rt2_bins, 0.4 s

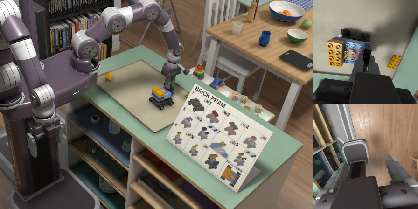R 348 -219 267, 0 0 -100, 0 -100 0, 94. L 210 587 108, -1 0 -100, 11 99 0, 15. Base. Camera 1258 -732 1283, -51 60 -61, 70 70 11

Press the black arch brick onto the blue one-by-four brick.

0 128 128 128 128 128 128 0 129 128 126 128 128 128 254 128 128 128
